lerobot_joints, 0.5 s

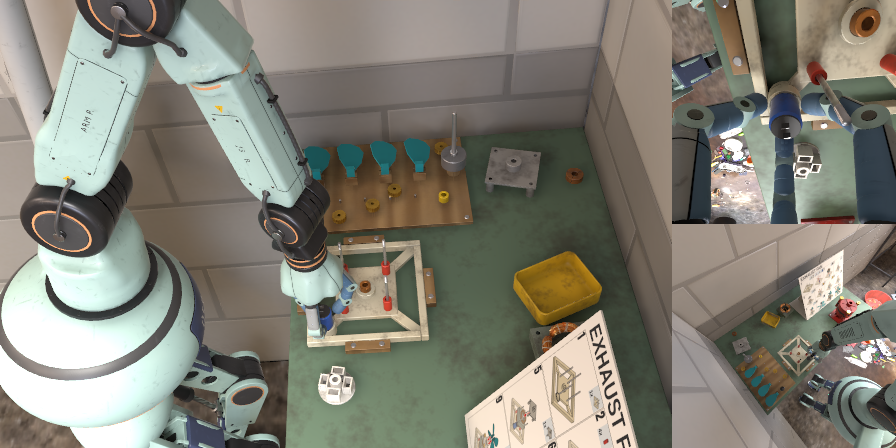R joints 23 16 143 18 13 8, 259 -117 41, 3 1 -100, 65 -76 1, 34, tips 0 -25 146, 21 13 146, -22 13 146. Torso joints 274. Base. Camera 215 -779 1035, 8 64 -77, 96 -25 -10
{"j1.pos": 23.3, "j2.pos": 16.4, "j3.pos": 142.9, "j4.pos": 18.5, "j5.pos": 12.7, "j6.pos": 8.0, "grip.pos": 24, "thumb_x.pos": 0.0, "thumb_y.pos": -24.7, "thumb_z.pos": 145.9, "index_x.pos": 21.5, "index_y.pos": 12.9, "index_z.pos": 145.9, "middle_x.pos": -21.8, "middle_y.pos": 13.0, "middle_z.pos": 145.6, "t1.pos": 274.4, "forward.pos": 0.0, "left.pos": 0.0, "turn_left.pos": 0.0}

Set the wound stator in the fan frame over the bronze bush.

{"j1.pos": 23.6, "j2.pos": 10.2, "j3.pos": 142.5, "j4.pos": 12.5, "j5.pos": 19.2, "j6.pos": 14.0, "grip.pos": 27, "thumb_x.pos": 0.0, "thumb_y.pos": -26.8, "thumb_z.pos": 146.3, "index_x.pos": 23.5, "index_y.pos": 13.5, "index_z.pos": 146.4, "middle_x.pos": -23.1, "middle_y.pos": 13.5, "middle_z.pos": 145.9, "t1.pos": 274.5, "forward.pos": 0.0, "left.pos": 0.0, "turn_left.pos": 0.0}
